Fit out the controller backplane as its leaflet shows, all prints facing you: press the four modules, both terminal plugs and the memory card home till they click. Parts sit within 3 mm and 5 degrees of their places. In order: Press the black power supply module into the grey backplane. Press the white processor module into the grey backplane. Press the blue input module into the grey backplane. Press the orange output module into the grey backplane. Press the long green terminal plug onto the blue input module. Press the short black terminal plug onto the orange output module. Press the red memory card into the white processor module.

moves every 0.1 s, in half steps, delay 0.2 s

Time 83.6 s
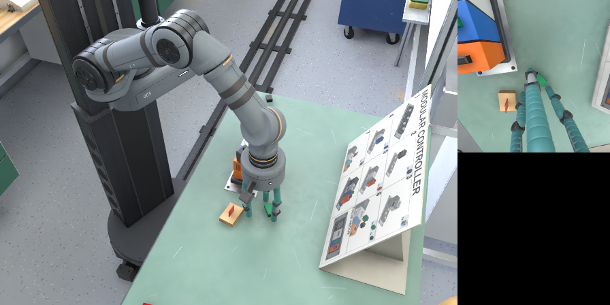C547 R517729408503600501596497527058e476617430

R500502500500500500460
R500500500500500500460
R500500500500500500460
R500500500
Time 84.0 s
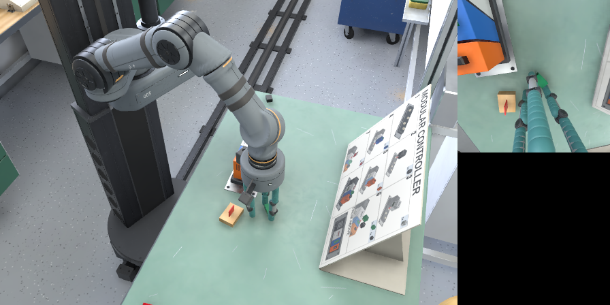C547 R517730408504600501596496527040e476618430

hold
hold
hold
hold
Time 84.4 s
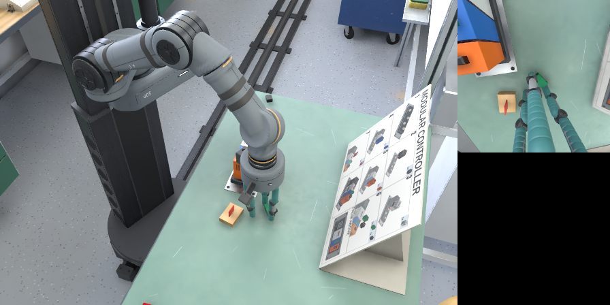C547 R517730408503600501596496527039e476618430

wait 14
R500494500
R500486500
R498468502502504500500
R499450506506512499500e477476506
R496438513514526499500
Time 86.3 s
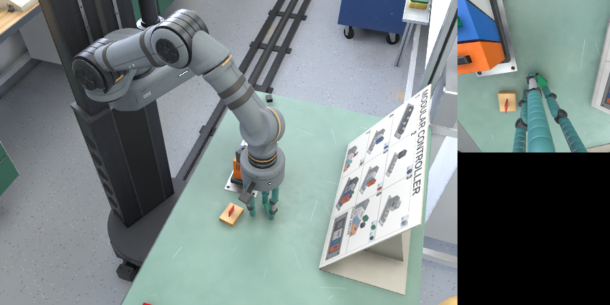C547 R517729408504600501596496526039e475617430

R495436519522536498500
R497442525528544497500
R495452527534550498500
R495460525537550501500
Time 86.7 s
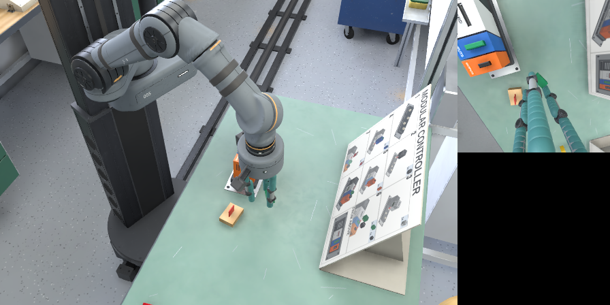C547 R516716411506599509599493509039e470611431

R494468523537546503500
R497474525539542503500
R495476525542540504500
R494476523544540508500
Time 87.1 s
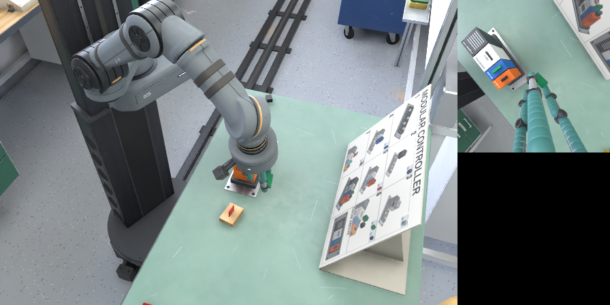C547 R515707416513594531595496470039e465609426

R496478523545538510500
R496482523547536514500
R496482523547532514500
R494482523548530516500
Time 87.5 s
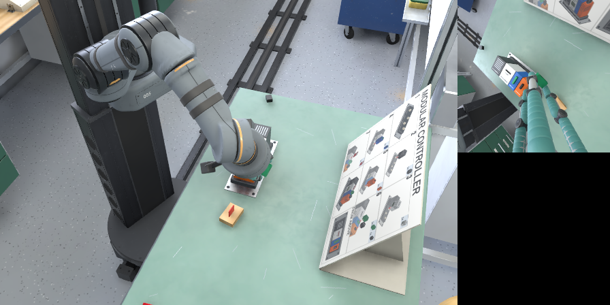C547 R514702422522581554582515444039e463612419

R494484523550530519500
R494486523549526521500
R496488521549522523500
R496488521548520526500
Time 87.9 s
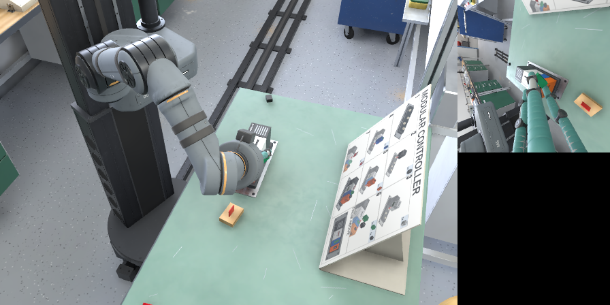C547 R513698427529560574563547438039e462620411

R494490521546518528500
R492494524546516530500
R492498524549514534500
R494502523547512536500
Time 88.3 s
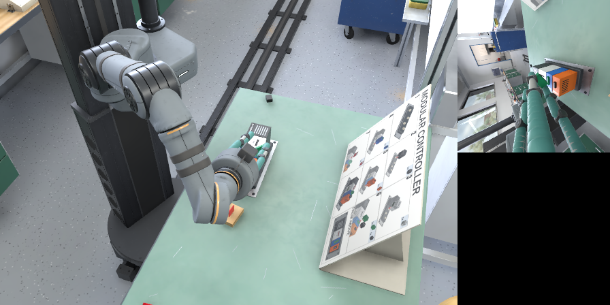C547 R512695432533537587541577452039e463629405

R494510521543508535500
R493520520538504532500
R495530517532502529500
R498528511518502519500
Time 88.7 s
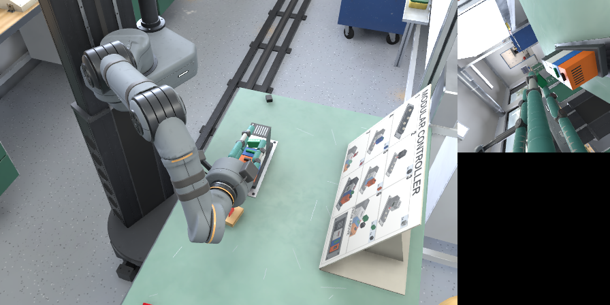C547 R510695437535513593515597481039e465640401

R499520506508502509500
hold
R498502500
hold
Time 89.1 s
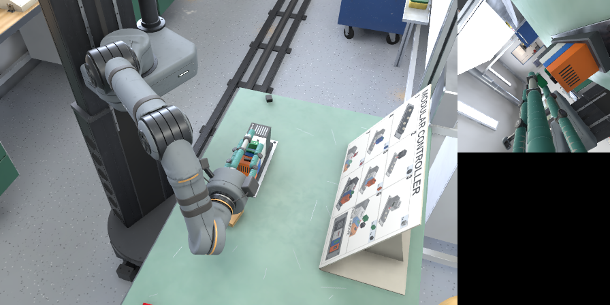C547 R510701440535503594500600497039e467650399

hold
hold
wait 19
R500506500498500502500
R500512498497502505500
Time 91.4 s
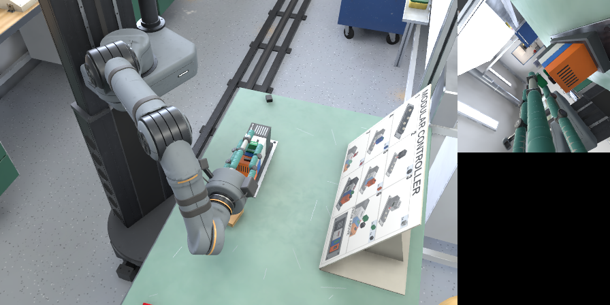C547 R509701440535503594500600497039e467650399

R500512498
R500508500
R500508500
R500508500
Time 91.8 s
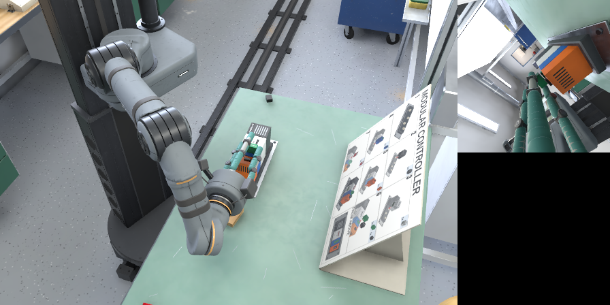C547 R509703440536505593498600496039e466650399

R500510500498500500500
R500514500
R500514500496500503500
R500518500
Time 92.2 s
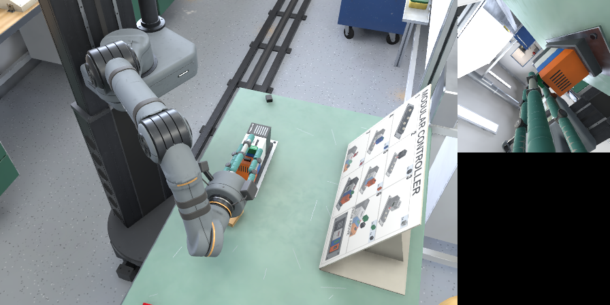C547 R509705440536505593497600495039e466652399

R500520500494498501500
R500516500
R500508500496498501500
R500500500498498500500
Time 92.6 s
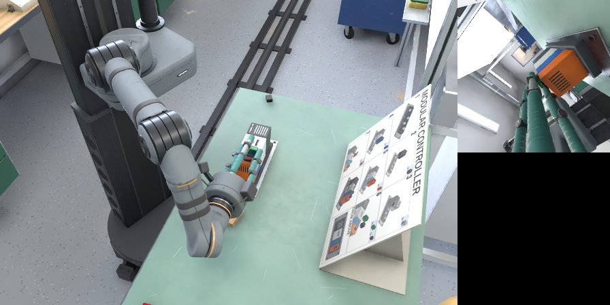C547 R509705440536505593497600496039e467653399

R500498498
hold
R500498498500500500500
hold
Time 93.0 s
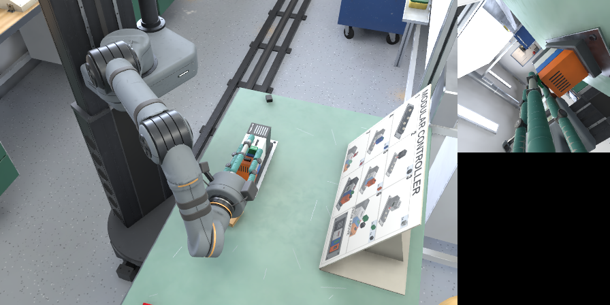C547 R509705440535505593497600496039e467652399

hold
hold
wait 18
R500498500500500500516
Re494502503
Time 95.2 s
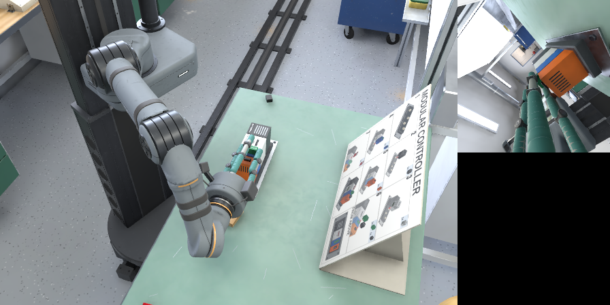C547 R509705440535505593497600496039e467653399

hold
hold
R500502500
R500500500
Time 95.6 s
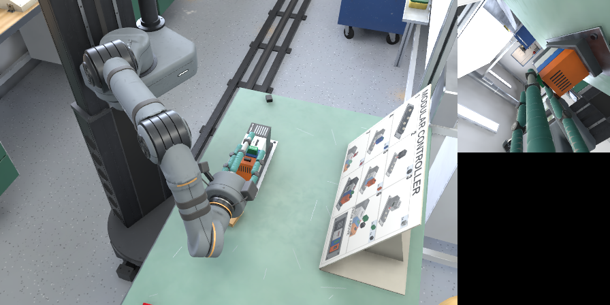C547 R509705440535505593497600496055e466653399

hold
hold
hold
R496494491
R493486483498500498500
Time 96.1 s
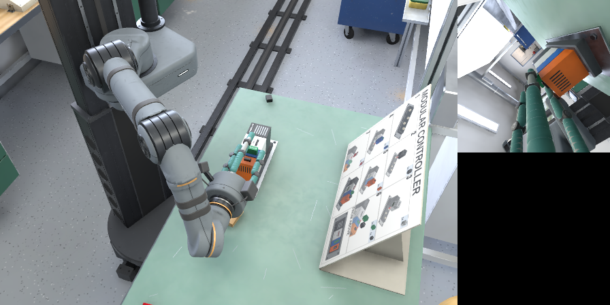C547 R509705440535505593497600496055e466653399

R491470485493500493500
R493456497488498488491
R500452520476496478500
R506458546466494470500
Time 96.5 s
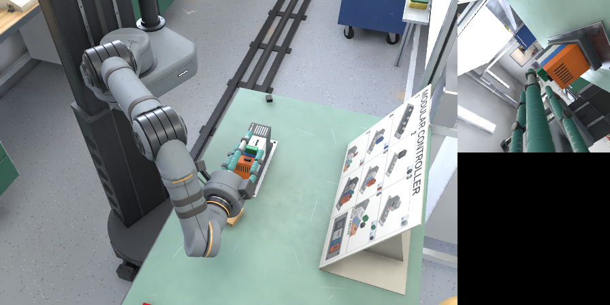C547 R508700437536507593501600492055e464649399

R509468561459492467500
R513478569455488466500
R514486573451484466500
R514494573449482467500
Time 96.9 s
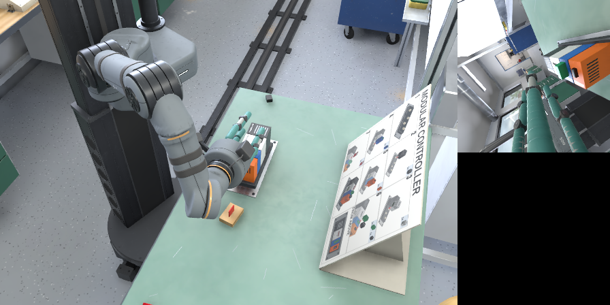C547 R510692447535525590523591466046e464628406

R511498571448480471500
R511500569448476473500e485426594
R513504571449472477500
R513506569449472479500
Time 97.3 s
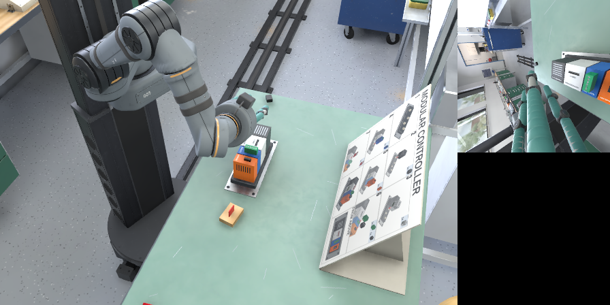C547 R513691463531551580549563440046e463608424

R512508567450470483500
R510510563453470486500
R510512563453466488500
R510514567451462489500
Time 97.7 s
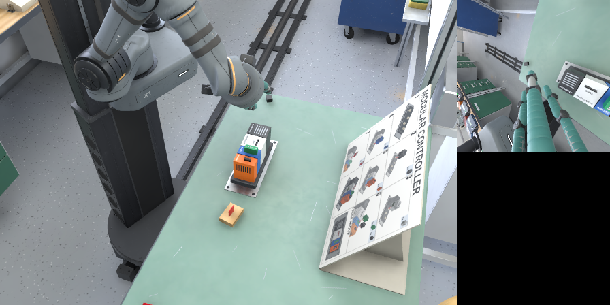C547 R515692478525574562570530436046e460595444

R513516569453460490500
R513520571456458494500
R514524573457454496500
R516528572459452497500
